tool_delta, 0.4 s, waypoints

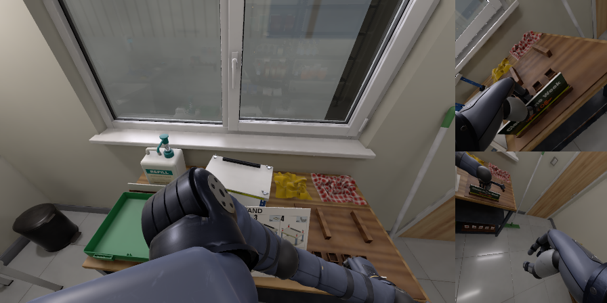R 479 448 -361, 0 100 0, 67 0 74, 7, tips 15 31 125, 16 62 125, 6 44 75, -9 41 66, -21 39 59. L 472 755 198, 1 100 5, -28 5 -96, 0, tips 17 -41 125, 20 -54 127, 5 -53 124, -12 -49 122, -27 -50 109. Base. Head 72 39. Camera 831, 0 63 78, 100 0 0

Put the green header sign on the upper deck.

R500500500500500500501t500500500i500500500m500500500r500500499l500500500 L491480450500500500500t503469485i499521491m500506496r501505497l500500500 B500500500 E499500
